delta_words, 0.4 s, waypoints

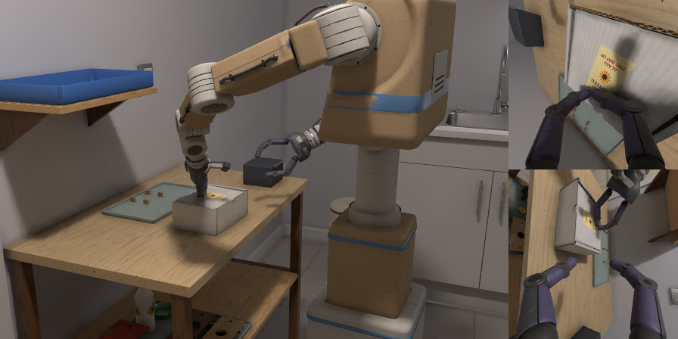R 32 423 1562, -88 44 -18, -47 -85 25, 50, tips 0 -34 146, 0 33 146. L -144 480 1489, 5 76 64, -6 65 -76, 0, tips 0 5 144, 0 -10 146. Base. Camera 574, 0 27 96, 100 0 0

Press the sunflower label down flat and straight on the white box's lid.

R right 0 open 1t500500500i500500500 L up 1 near 1 tipaway 0 open 13t500515505i500501500 B500500500
